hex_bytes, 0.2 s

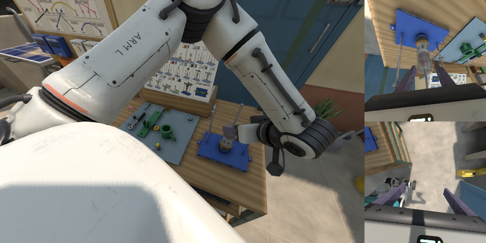R 459 183 -159, 0 100 0, 71 0 -70, 128. L 200 370 325, -10 71 70, -99 -1 -14, 63. Base. Head 45 46. Camera 550, 0 71 70, 100 0 0

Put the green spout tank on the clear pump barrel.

8008008008008008000008248F06897C986475982E800800800800800
